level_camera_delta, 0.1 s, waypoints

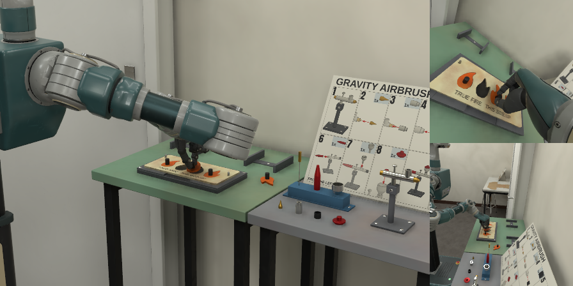R -61 635 1794, 10 98 14, 61 -17 77, 1, tips 15 34 124, 16 55 126, 6 45 63, -10 43 56, -22 42 51. Base. Camera 683, 0 31 95, 100 0 0

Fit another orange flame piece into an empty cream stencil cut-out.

R508502502501502499499t502513495i502485495m500500500r500500500l501499500 B500500500
